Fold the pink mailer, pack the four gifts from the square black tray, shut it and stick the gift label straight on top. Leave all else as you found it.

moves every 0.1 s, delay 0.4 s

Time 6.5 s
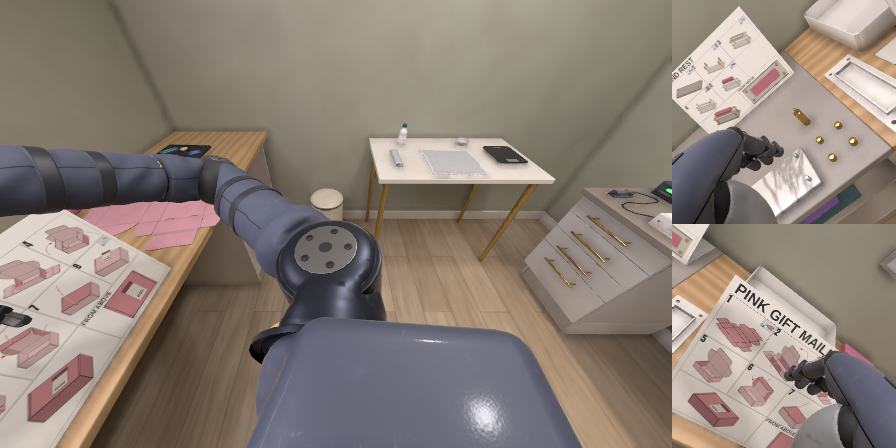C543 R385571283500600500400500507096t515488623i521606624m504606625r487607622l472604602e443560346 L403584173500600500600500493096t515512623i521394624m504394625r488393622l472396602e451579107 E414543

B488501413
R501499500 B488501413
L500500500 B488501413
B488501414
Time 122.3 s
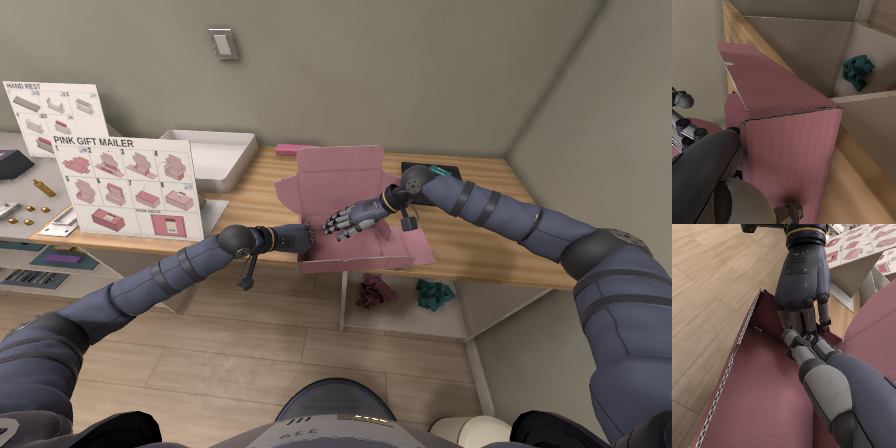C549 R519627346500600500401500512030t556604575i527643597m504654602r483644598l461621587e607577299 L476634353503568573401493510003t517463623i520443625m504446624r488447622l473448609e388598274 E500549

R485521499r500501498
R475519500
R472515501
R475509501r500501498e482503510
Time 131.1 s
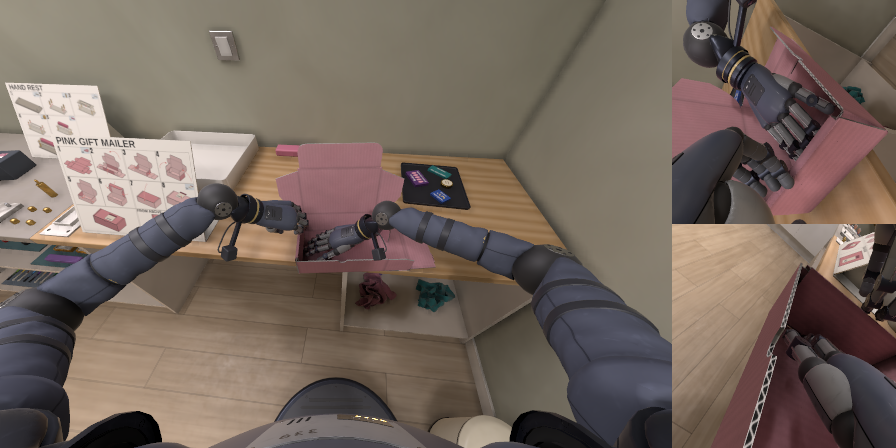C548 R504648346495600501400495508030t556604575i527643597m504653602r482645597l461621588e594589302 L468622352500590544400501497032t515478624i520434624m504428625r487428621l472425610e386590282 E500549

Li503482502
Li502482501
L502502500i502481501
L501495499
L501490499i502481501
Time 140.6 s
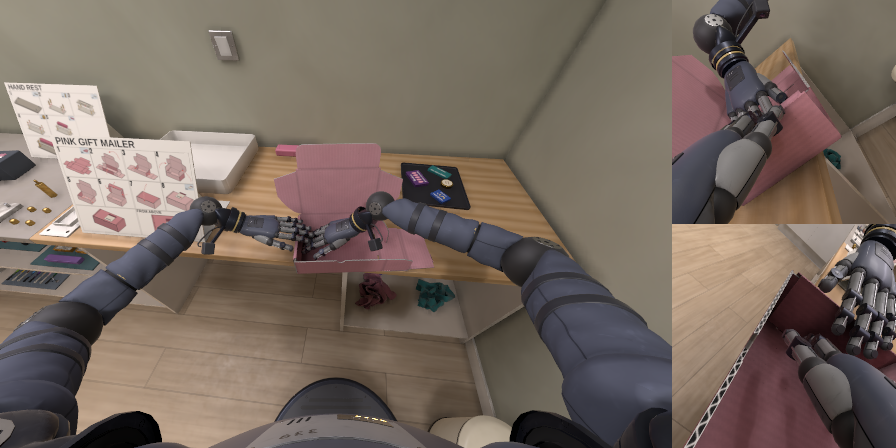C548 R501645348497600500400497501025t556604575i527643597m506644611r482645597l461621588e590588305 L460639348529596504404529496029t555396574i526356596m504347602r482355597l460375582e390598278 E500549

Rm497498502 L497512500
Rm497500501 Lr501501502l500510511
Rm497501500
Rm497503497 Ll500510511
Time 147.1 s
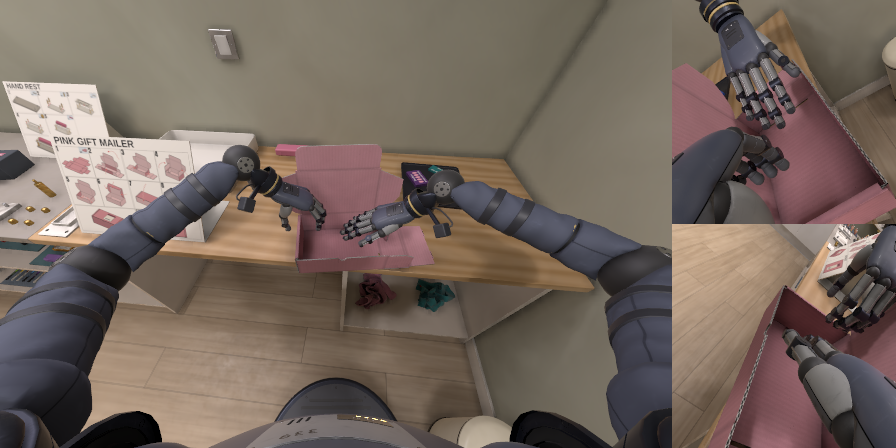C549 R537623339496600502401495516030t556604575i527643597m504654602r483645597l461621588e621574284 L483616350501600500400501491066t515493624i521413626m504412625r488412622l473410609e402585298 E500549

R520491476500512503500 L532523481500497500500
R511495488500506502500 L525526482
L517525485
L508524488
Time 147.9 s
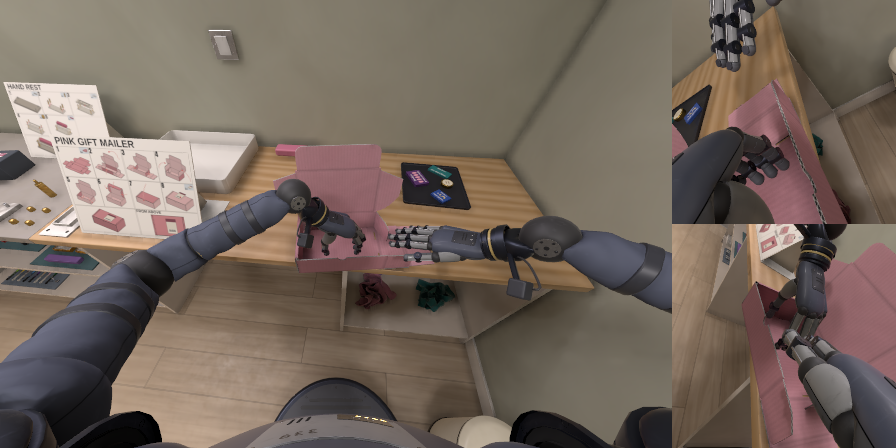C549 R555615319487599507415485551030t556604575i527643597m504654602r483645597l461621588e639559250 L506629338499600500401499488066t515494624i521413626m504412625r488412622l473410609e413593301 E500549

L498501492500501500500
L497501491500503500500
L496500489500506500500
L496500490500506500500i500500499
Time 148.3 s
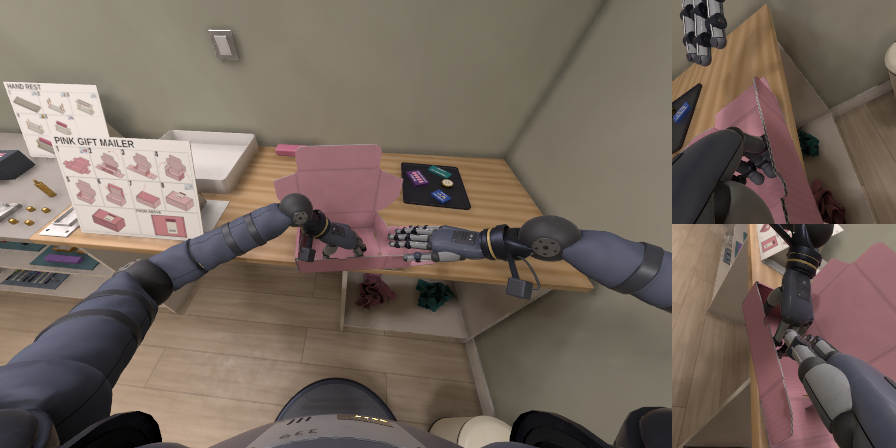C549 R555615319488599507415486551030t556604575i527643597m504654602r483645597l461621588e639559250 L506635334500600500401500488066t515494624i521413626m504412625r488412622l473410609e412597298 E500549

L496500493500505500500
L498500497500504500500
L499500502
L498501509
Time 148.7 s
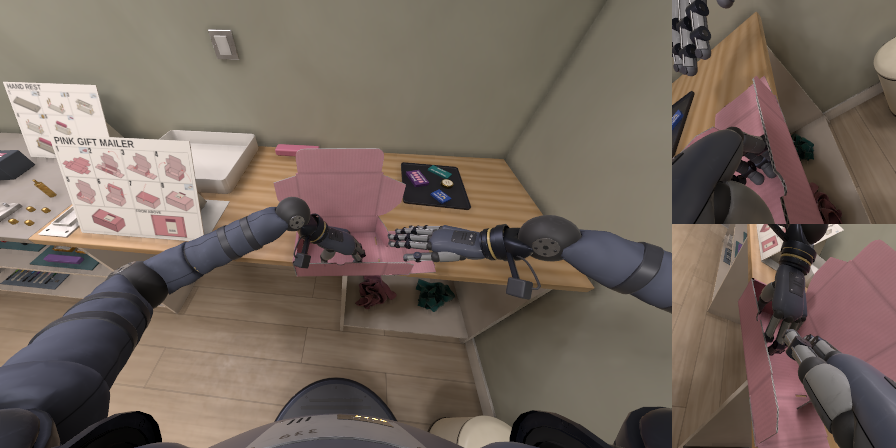C549 R555615319488599507415486551030t556604575i527643597m504654602r483645597l461621588e639559250 L505635330500600500400500495066t515494624i521413626m504412625r488412622l473410609e410597297 E500549

L495502516
L487504527500502500500i500500501
L479505536500504500500
L475506537500504500500
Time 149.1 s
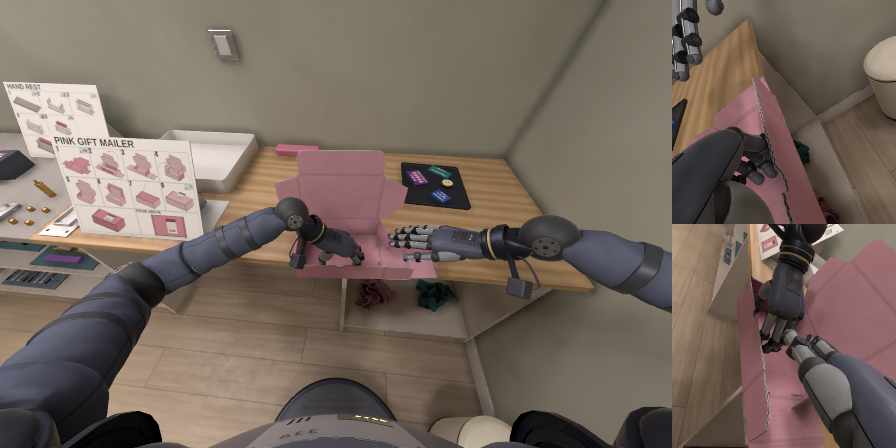C549 R555615319488599507415486551030t556604575i527643597m504654602r483645597l461621588e639560250 L504635330500600500400500498066t515494624i521413625m504412625r488412622l473410609e410597297 E500549

L478507532500504500500
L486510520
L495512508
L499514501
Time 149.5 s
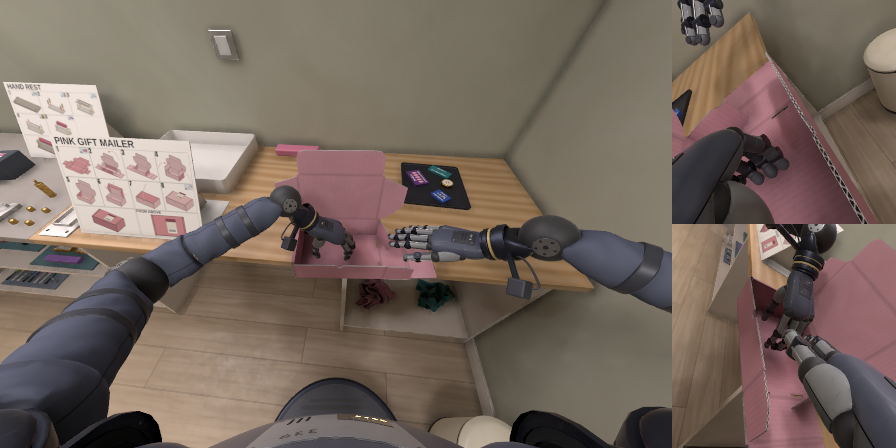C549 R555615319488599507415486551030t556604575i527643597m504654602r483645597l461621588e639559250 L496637344500600500400500502066t515494624i521412626m504412625r488412622l473410609e411594299 E500549

L498517500
L498518500
Lm499499500
Li499498499
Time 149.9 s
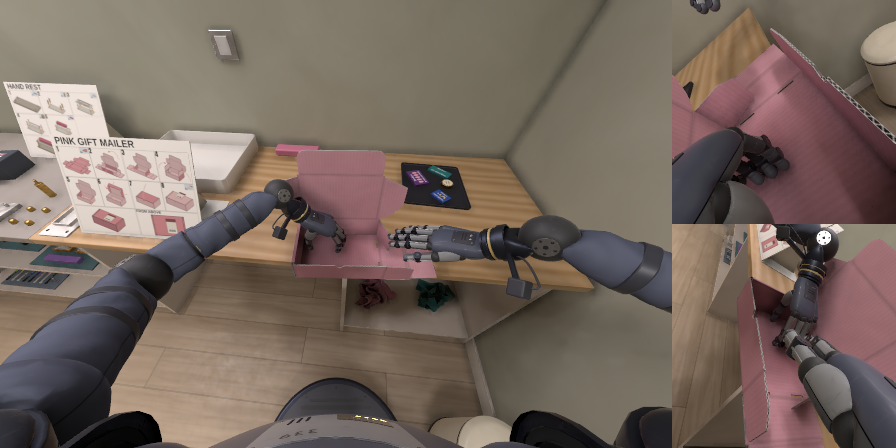C548 R555615319488599507415486551030t556604575i527643597m504654602r483645597l461621588e639560251 L493640350501600500400501505066t515494624i521413626m505413625r488412622l473410609e412595300 E500549

hold
Lm499498501
L497518500i499497500
R500501504 Lt499498501i499497501
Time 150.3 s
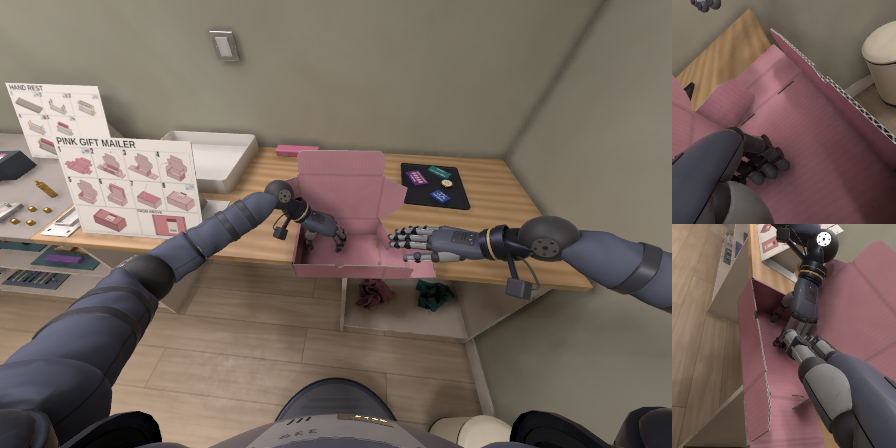C548 R555615319488599507415486551030t556604575i527643597m504654602r483645597l461621588e639560251 L493640351501600500400501505066t515495624i522414625m504413625r488412622l473410609e413595300 E500549

R501502505 L497518500499500501500
R501502505
Li499497500
Lt499498500m500497501
Li499496500
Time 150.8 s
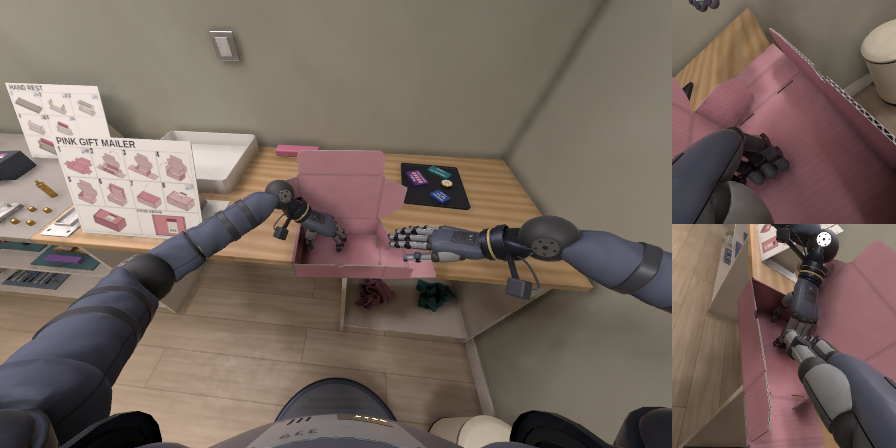C548 R555615320488599507415486551030t556604575i527643597m504654602r483645597l461621588e639560252 L493640351501600501400500505066t515495624i521413625m504413625r488412622l473410609e413595301 E500549

R501501504
R511506512499497498500
R523511522498494496500
R532516530497491495500
R535519533496489494500 Lm500498502
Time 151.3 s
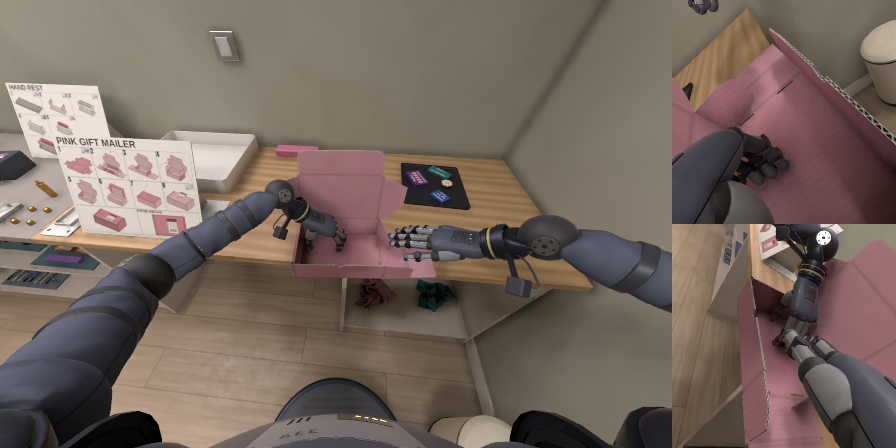C548 R556615320488599507415486551030t556604575i527643597m504654602r483645597l461621588e639560252 L493640351501600501400501505066t515494624i521413625m504413625r488412622l473410609e413595301 E500549

R528521533496490493500 Li499496500
R517522532497492493500 Lt498498500m500497502
R502527535498494494500e484515537 Lt498498500
R490531540498496494500 Le499503498
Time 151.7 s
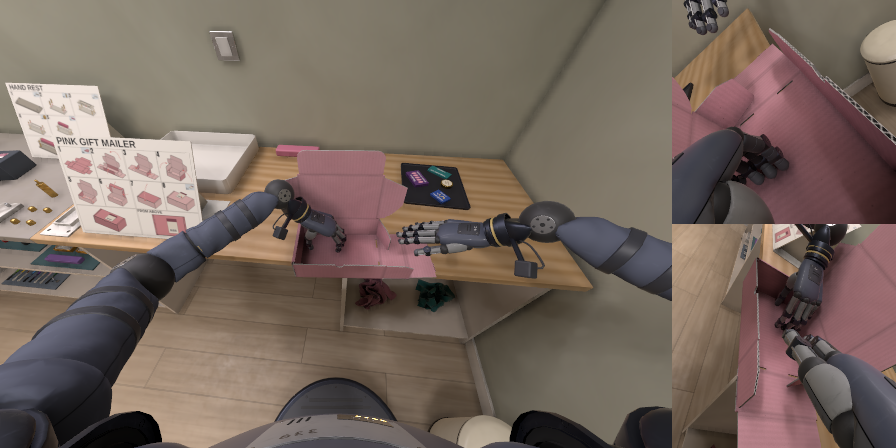C548 R568621330494600503409493540030t556604575i527643597m504654602r483645597l461621588e637563258 L493640351501600501400501505066t515494624i521413625m504413625r488412622l473410609e413595301 E500549

R485526535498498494500 Li501500500
R486518522499500495500 Lt498497500i501501500
R481507502499504496500 Li501502500m499495502
R472500484499508497500 Lt497496501i500503500
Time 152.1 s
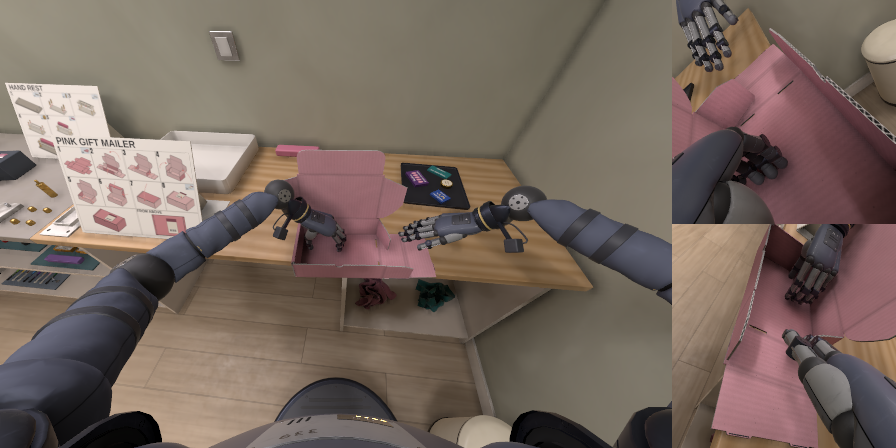C548 R570632344503600499405503531030t556604575i527643597m504654602r483645597l461621588e630570273 L493640351501600501400501505069t516495624i520409625m504414625r488412622l473410609e412594301 E500549

R464498479500513498500 Li500503500
R460500483500517499500 Li500503500m499494502
R458502488499521500500m501497503 Lt497495500
R459503491499523500500m501497502 Lt498498500m499495501
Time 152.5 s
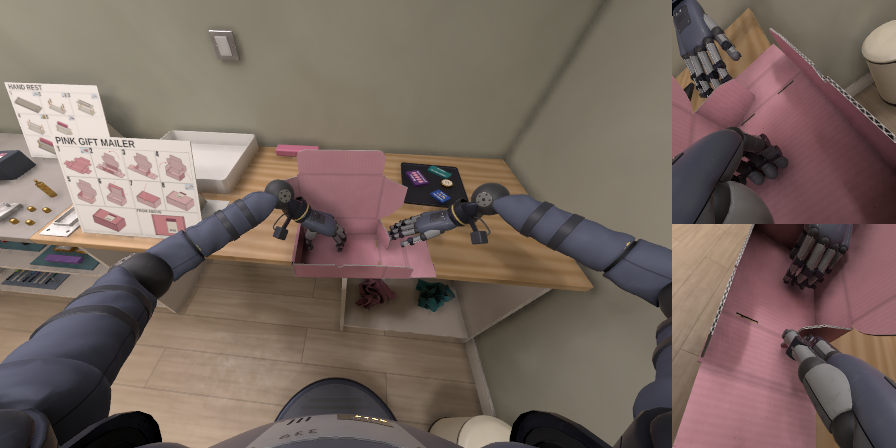C548 R562635345509600496407510536030t556604575i526643597m504654602r483645597l461621588e626572279 L493640351501600501400501505068t516495624i521410625m504414625r488412622l473410609e412594301 E500549

R474501496500517500500 Lt499496500i500503500m500499500
R494499501m501502497 Lt500491500i500505500m500501500
R521495507499494499500m500503497
R544490512498484498500 Lt500493500
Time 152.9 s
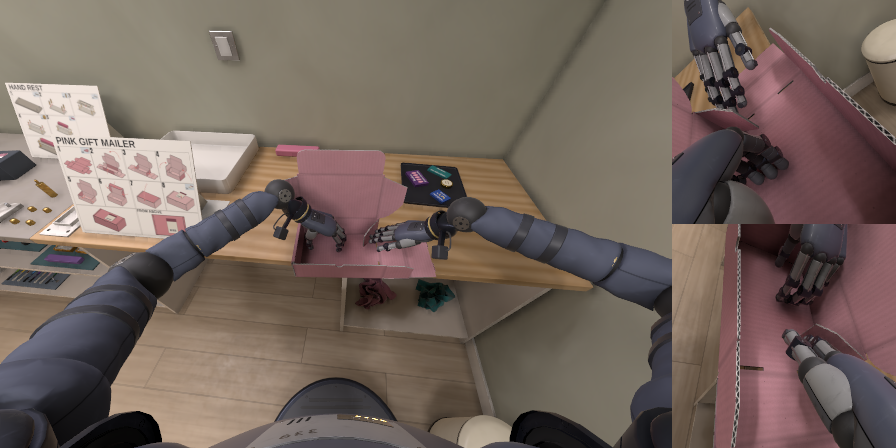C548 R545635338508599493422511561028t556604575i527643597m504650606r483645597l461621588e624575282 L493640351501600501400501505067t515495625i521412625m504413625r488412622l473410609e412594301 E500549

R546487508498482500500m499502497 Lt500495500i500503500
R535486498500484502500m499502498 Lt499496500
R526485487502488505500m500501499 Li500502501m500499501
R522485479504491509500 Lt499496501
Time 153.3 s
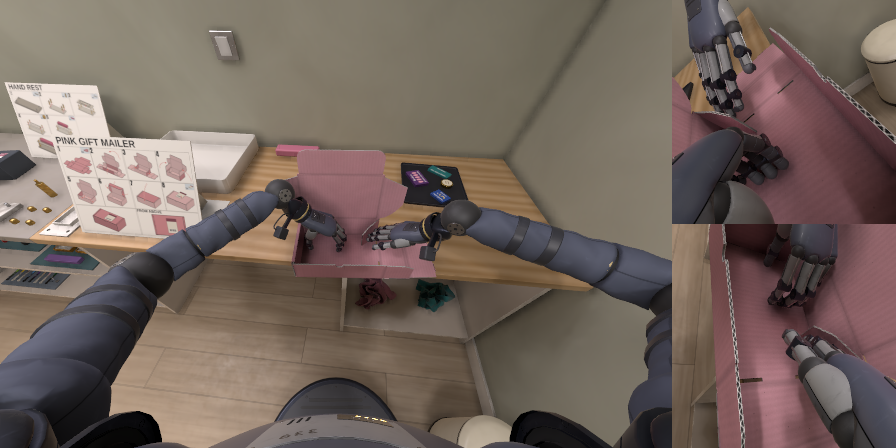C548 R552633340511599493419513557029t556604575i527643597m505652603r483645597l461621588e626572279 L493640351500600501400500505067t516495624i521412625m504414625r488412622l473410609e413594301 E500549

R520490474504493510500
R518495470503495509500 Lt499497500i500501500
R514503463502496508500 Li500502500
R510508456502497507500 Lt499494500i500503500m499500500
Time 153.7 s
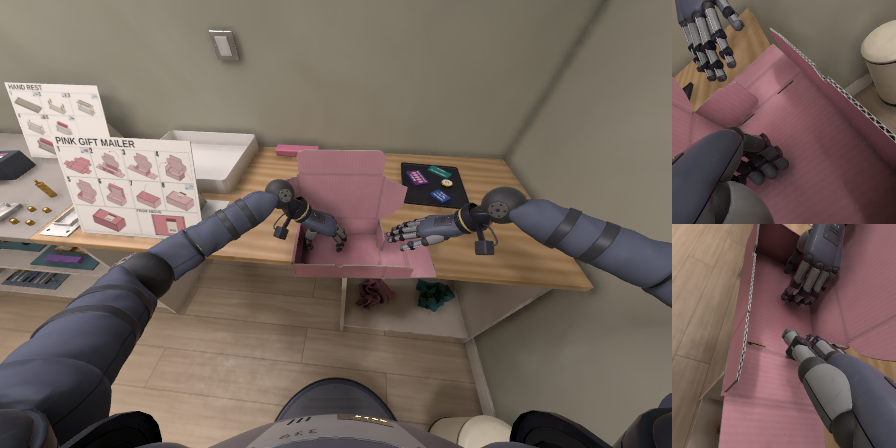C548 R564626334504600499409504541030t556604575i527643597m504654601r483645597l461621588e634566267 L493640351501600501400501505067t516495624i521412625m504414625r488412622l473410609e413594301 E500549

R507511455501498506500 Lt499495500i500502500
R506510460501499505500 Lt499496500
R503508476 Lm500499501
R501504493 Li500501501
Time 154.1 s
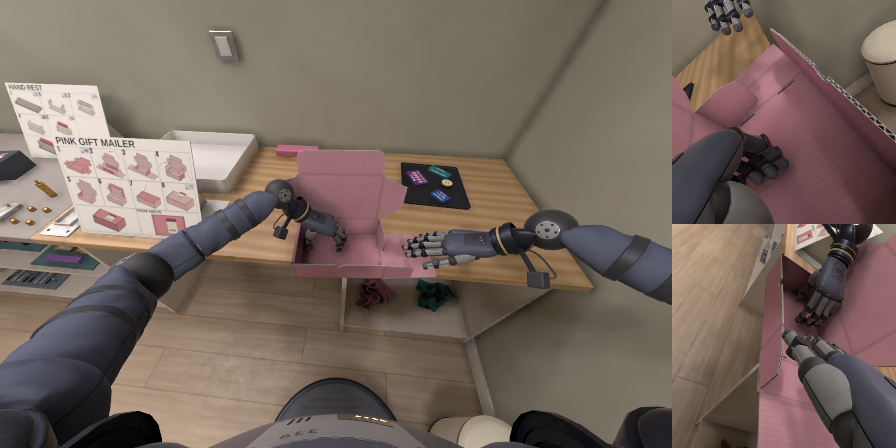C548 R570625318492600504407491535030t556604575i527643597m505654601r483645597l461621588e639558248 L493640351501600501400501505067t516496624i521412625m504414625r488412622l473410609e412594301 E500549

Lt500497501
hold
Li500501500
hold
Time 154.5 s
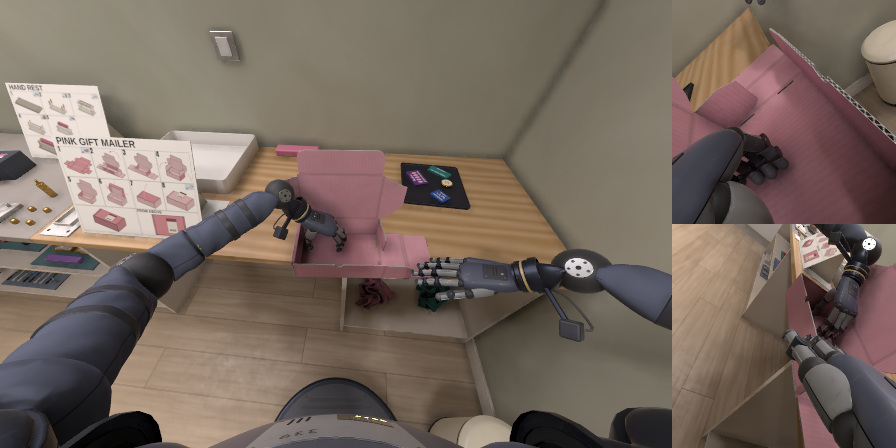C548 R571628306487599505407486534030t556604575i527643597m505654601r483645597l461621588e640552239 L493640351501600501400501505068t516496624i521412625m504414624r488412622l473410609e412594301 E500549

hold
R499502502
hold
hold
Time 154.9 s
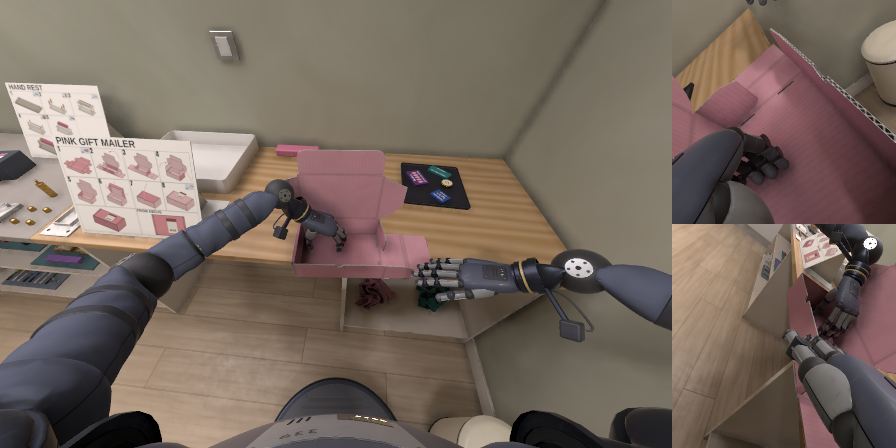C548 R571628306487599505407486534030t556604575i527643597m505654601r483645597l461621588e640552239 L493640351501600501400501505067t516495624i521412625m504414625r488412622l473410609e412594301 E500549

R500501502
hold
R496504500
R487512495
R478520491
R474524489
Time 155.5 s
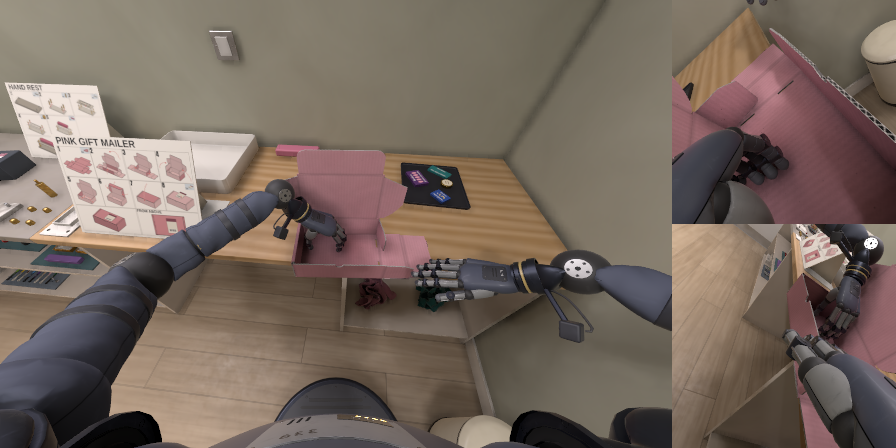C548 R571628306487599505407486534030t556604575i527643597m505654601r483645597l461621588e640552239 L493640351501600501400501505067t516495624i521412625m504414625r488412622l473410609e412594301 E500549

R476524490
R484520495500499501500
R493516503500498500500
R500512515500495500500
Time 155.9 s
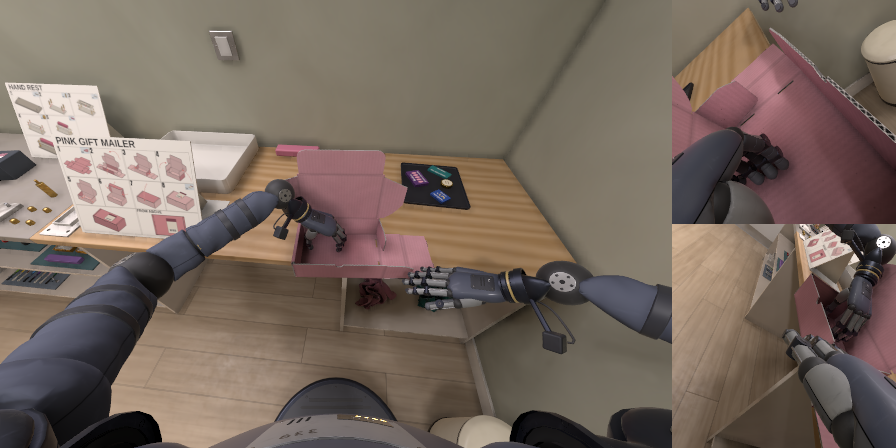C548 R564635301487599504407486534030t556604575i527643597m505654601r483645597l461621588e640556242 L493640351501600501400501505067t516495624i521412625m504414625r488412622l473410609e412594301 E500549

R505506526499493498500
R512497537498493494500e495509524
R514490543497494489500e493509529
R510483546496494483500e490510537
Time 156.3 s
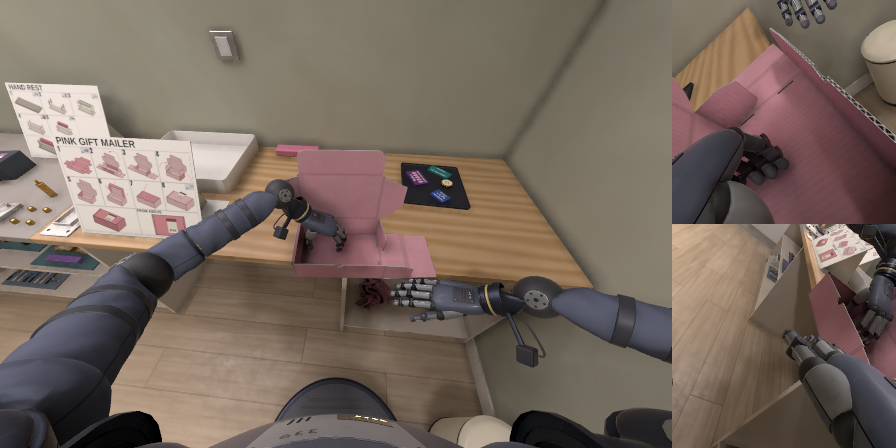C548 R560642302487599504406486530030t556604575i527643597m505654601r483645597l461621588e639561247 L493640351501600501400501505067t516495624i521412625m504414625r488412622l473410609e412594301 E500549

R504480544495494480500l498502497
R496479541496494480500
R489481537497493481500r497501499l499502497
R485483533498492481500l500502497
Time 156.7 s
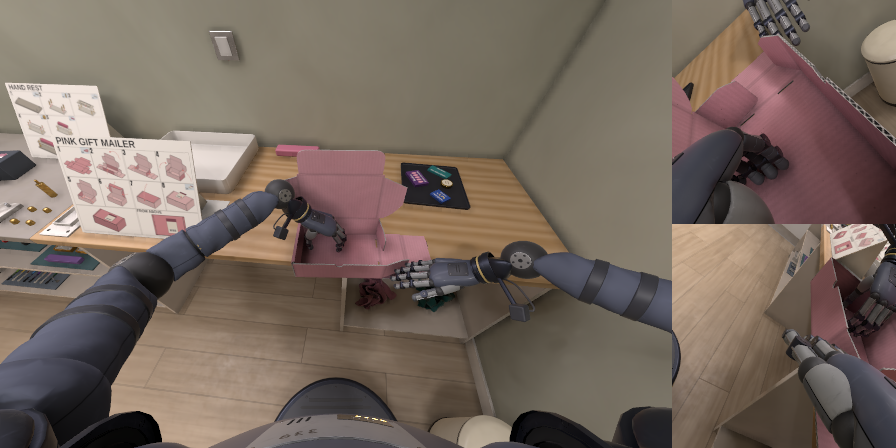C548 R564640315498600500402498522030t556604575i527643597m505654601r483645597l462621588e637564255 L493640351501600501400501505067t516496624i521412625m504414625r488412622l473410609e412594301 E500549

R480484530498492480500m498501499r499500500
R470485526499492479500r501500500
R464487518499493481500m498502498
R467493506500496486500
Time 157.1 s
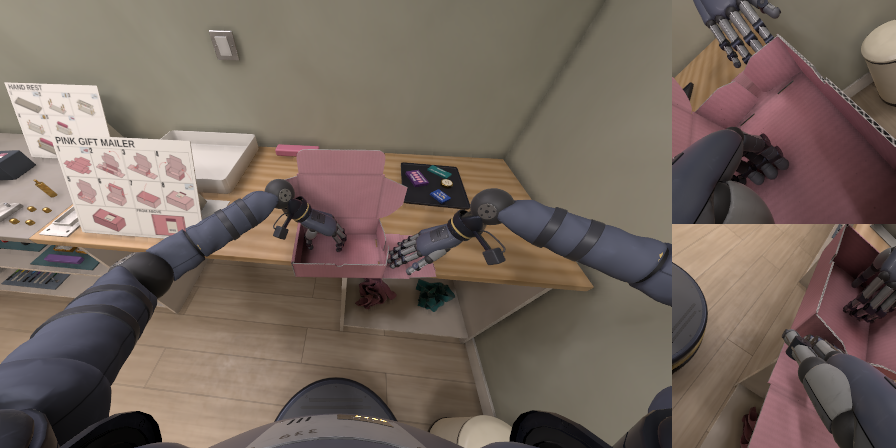C548 R563630332530595497405530509029t556604575i527643597m506652603r482645597l460621588e627568280 L493640351501600501400501505067t516496624i521412625m504414625r488412622l473410609e412594301 E500549

R474499496500498492500m500501500e478496520
R481502490500499496500r499499501l499503495
R487501492i501502498m501499501l499503495
R495500499
